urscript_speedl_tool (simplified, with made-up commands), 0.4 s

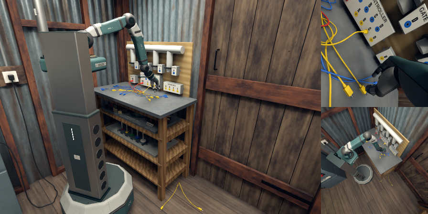R -34 409 1494, 19 97 -15, 58 2 82, 16, tips 15 25 125, 15 69 125, 6 43 74. Base. Camera 1325, 0 35 93, 100 -1 0

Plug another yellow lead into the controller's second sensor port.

speedl(in_tool([-0.026, -0.015, 0.025, 0.00, 0.07, 0.15]), a=5)
rq_move(214)
set_thumb([0.000, 0.000, 0.000])
set_index([0.000, 0.000, 0.000])
set_middle([0.000, 0.000, 0.000])
set_base([0.000, 0.000, 0.000])
